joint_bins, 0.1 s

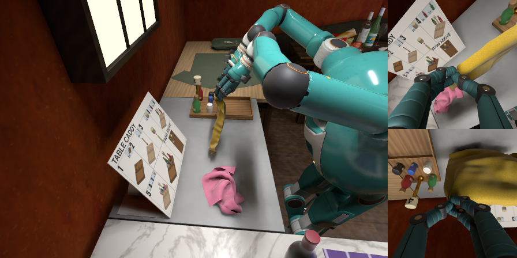R joints 109 85 -79 130 75 -74 -15, 486 -228 268, 57 0 -82, 0 100 0, 0, tips 0 -7 145, 12 4 147, -12 -3 145. L joints 119 39 -75 107 -105 91 -37, 488 -25 294, 57 0 -82, -55 -74 -38, 0, tips 0 7 145, 12 -1 145, -12 -3 146. Torso joints 461. Base. Camera 484 719 711, 11 -78 -61, -99 -11 -4

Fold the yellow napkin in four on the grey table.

122 130 126 137 125 129 134 1 128 128 128 128 128 128 128 128 128 123 126 127 136 128 129 141 0 128 128 128 128 128 128 128 128 128 128 128 128 128
